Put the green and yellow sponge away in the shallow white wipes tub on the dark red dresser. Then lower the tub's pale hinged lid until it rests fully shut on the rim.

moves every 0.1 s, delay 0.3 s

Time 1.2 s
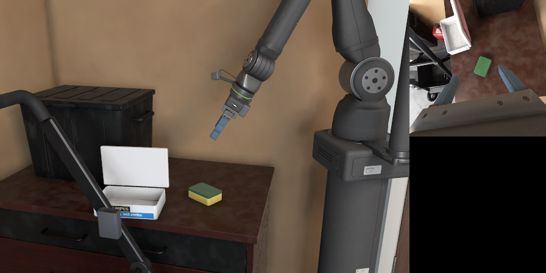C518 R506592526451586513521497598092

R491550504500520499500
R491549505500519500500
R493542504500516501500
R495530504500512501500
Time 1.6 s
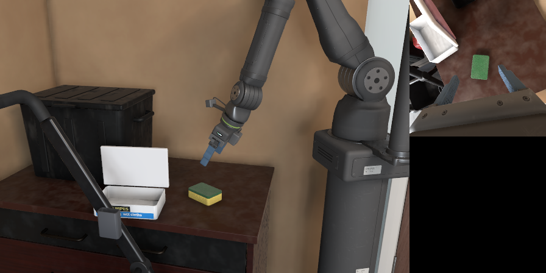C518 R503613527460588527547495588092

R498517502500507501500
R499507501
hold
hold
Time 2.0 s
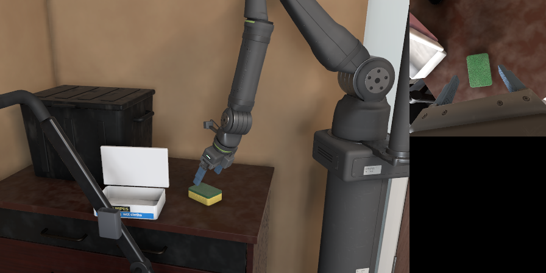C518 R500628529465587535564495576092

hold
R500506501
R499513502
R496524505
R495531506
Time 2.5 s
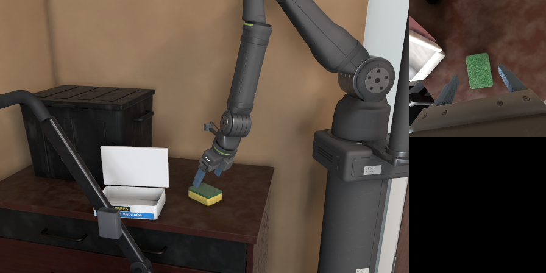C518 R500629529465587535565496576092

R495529505
R497520503
R498510502
hold
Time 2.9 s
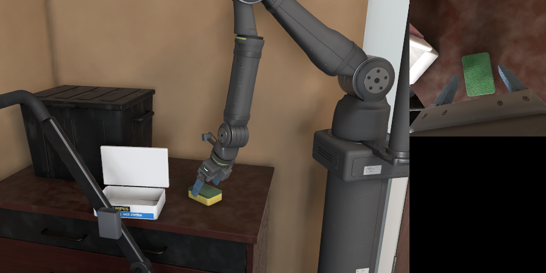C518 R498639531465587535565495576092

hold
hold
R500500500500500500461
hold
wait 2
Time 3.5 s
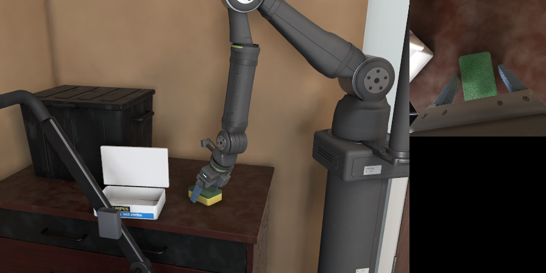C518 R498643532465587535565496576092

hold
hold
hold
hold
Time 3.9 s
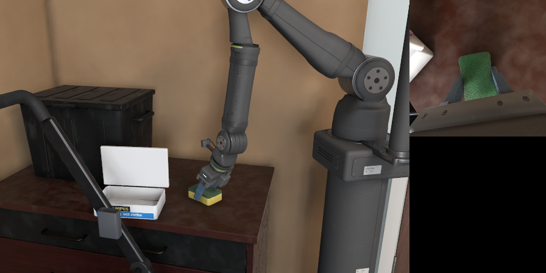C518 R498643532465587535565496576055

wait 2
R499494499500498500500
R497485497501497500500
R495471494501494500500
R492461491501492500500
R487455485501490500500
R481457477501489501500
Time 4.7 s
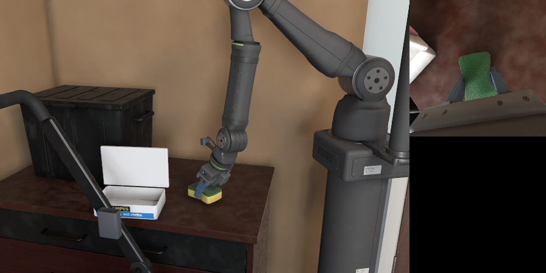C518 R497640531465587535564495577055

R476465467501488501500
R473478460500487500500
R469491457500487499500
R464500459500488499500
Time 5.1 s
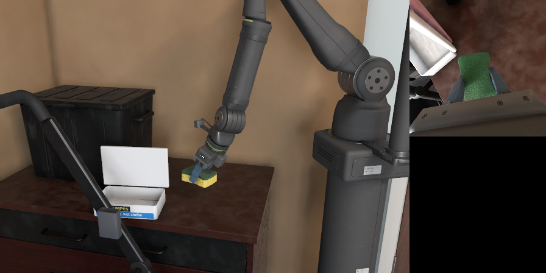C518 R492623525460586531553494585055

R457508469501488500500
R451510480501488500500
R449511494501489500500
R447511503500489500500
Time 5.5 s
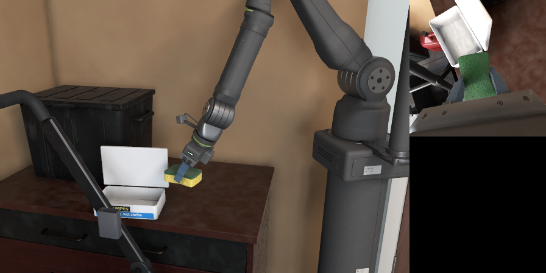C518 R480618509456586524537493593055

R451511511500489501500
R455510514501490501500
R467507513501492501500
R479504509501495501500
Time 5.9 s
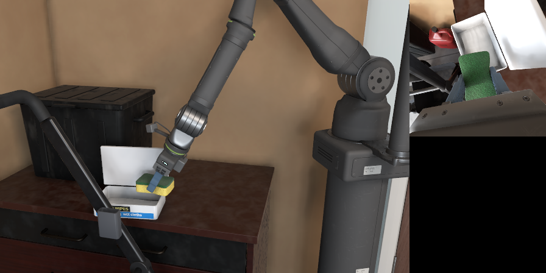C518 R460622504453586518522492597055

R490502505
R496501501500499501500
hold
hold
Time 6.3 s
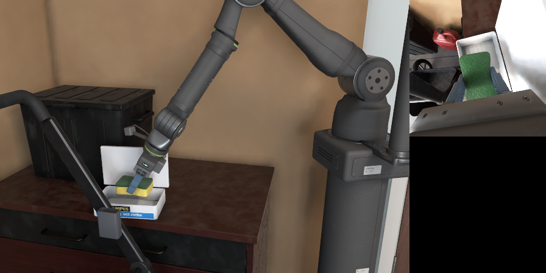C518 R445626509450586513511491599055

R500504503
R500510506
R498519508
R495526509
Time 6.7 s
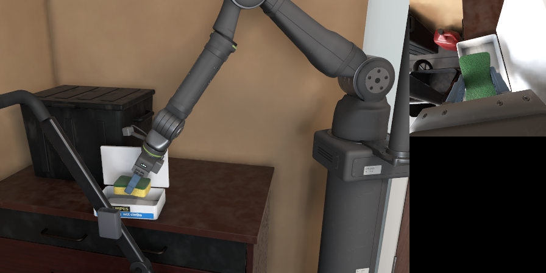C518 R444626509449585513511492599055

R493529507
R493526504
R495520502
R497513502
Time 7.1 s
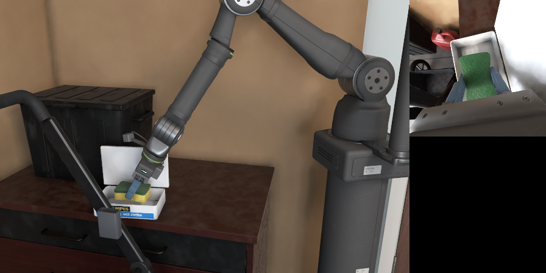C518 R443633512449585513511492599055

R498506501
hold
hold
R500500500500500500523
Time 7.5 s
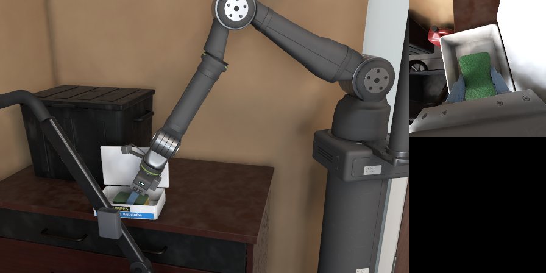C518 R441641513449585513511492599055

hold
hold
hold
hold
hold
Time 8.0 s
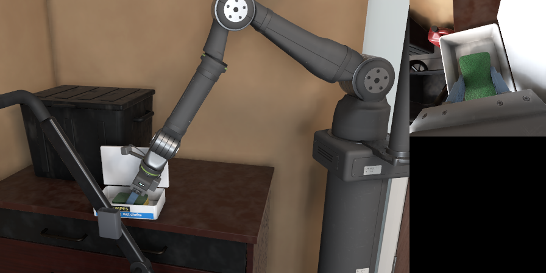C518 R441642513449585513510492599059

R500499500
R502493499
R504484498
R506468496502500500500
R507455495503501499500
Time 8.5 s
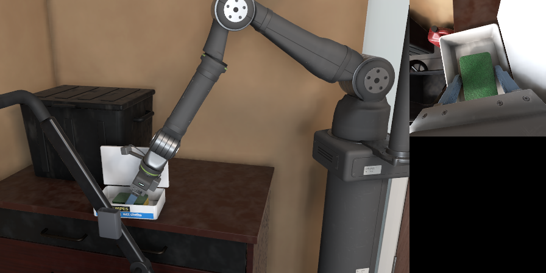C518 R441641513449585513511492599078

R504445494506501499500
R499443495508502498500
R496444496508502496500
R496444499508501493500
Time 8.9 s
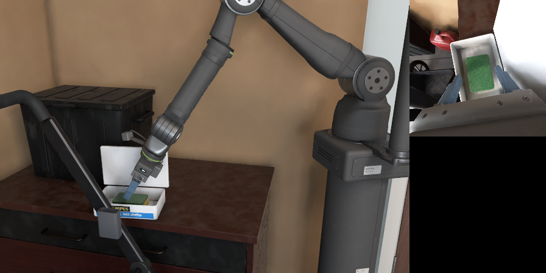C518 R444627512450585516511489599078

R500455514507501491500
R503468529506502489500
R504485532504502490500
R503496523502500493500
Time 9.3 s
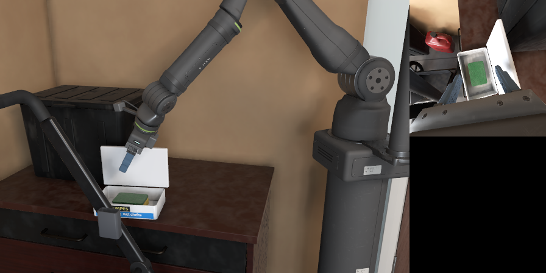C518 R442604511455586526512477597078

R502501513
R501501505500500499500
hold
hold
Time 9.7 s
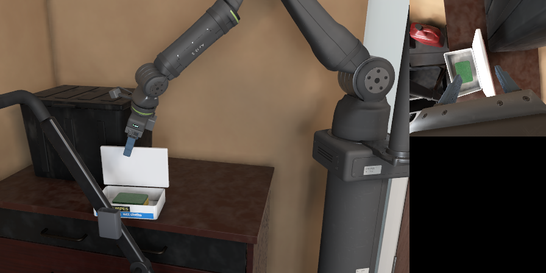C518 R444599522466589531510471595078

R499502502500500500465
R499504506
R499510510
R498516512
R497524511501501500500
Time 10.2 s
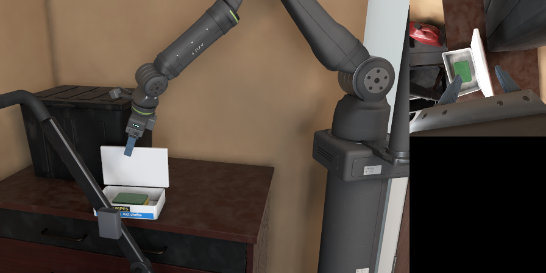C518 R444599523466589531510471595078

R495527507
R495521493502500500500
R495512478503500500500
R496507467504500500500
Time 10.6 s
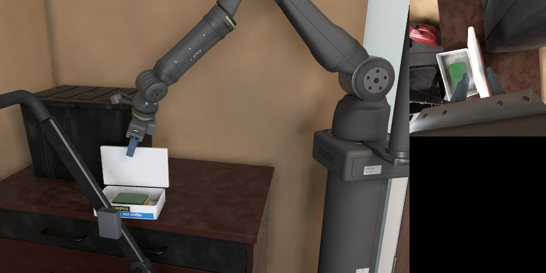C518 R443605527467589531510471595043

R495507467505500500500
R496511467506500499500
R496515469506500499500
R497519473505500499500
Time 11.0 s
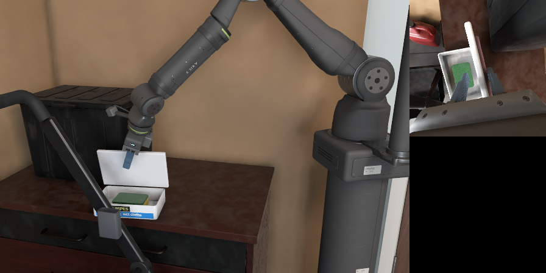C518 R441611520467588535511467594043

R498522476505500500500
R498522481505500500500
R498521485504499500500
R499520490503500499500
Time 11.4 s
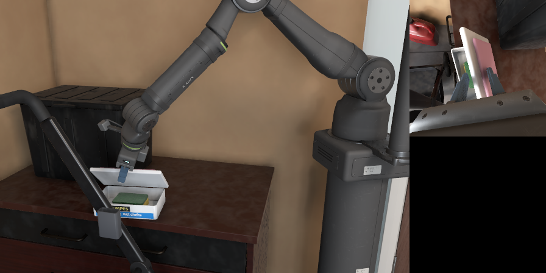C518 R440617508468585542510460591043

R499519492502500499500
R499517495501500500500
R499516497
R499514499
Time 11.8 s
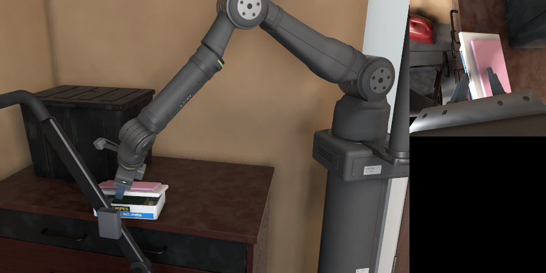C518 R439626501468583547510454588043

R499515500
R499516501
R499515502
hold
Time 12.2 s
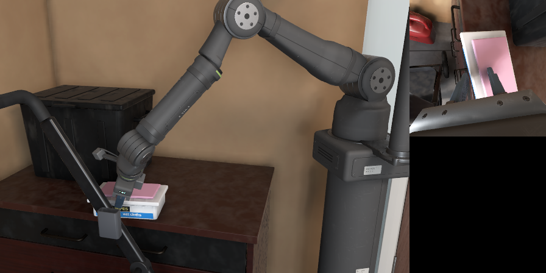C518 R439631499468582548510452587044

R499514502
R500509501
R501502500
R503494496
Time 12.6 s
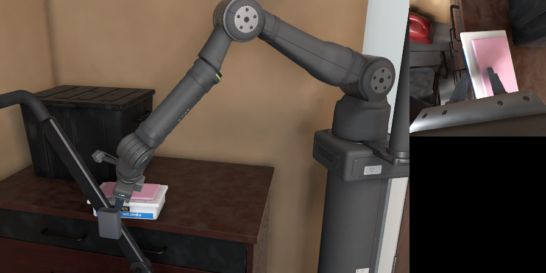C518 R438632499468581550511451586045

R505486492
R504487493
R502494497
hold
